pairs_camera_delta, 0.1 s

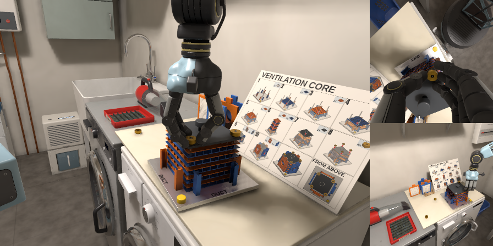R 17 27 561, -3 93 36, -99 -8 12, 21, tips 0 -21 176, 30 13 177, 0 23 179, -30 13 177. Base. Camera 402, 3 -93 -36

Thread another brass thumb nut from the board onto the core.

position x=+1 y=+1 z=-1 rotation rx=-0.9 ry=+24.1 rz=+9.2 grip=-15 thumb thumb_x=+0 thumb_y=+4 thumb_z=-1 index index_x=+0 index_y=+1 index_z=+1 middle middle_x=+0 middle_y=-12 middle_z=-4 ring ring_x=+0 ring_y=+0 ring_z=+0 | base forward=+0 left=+0 turn_left=+0.0
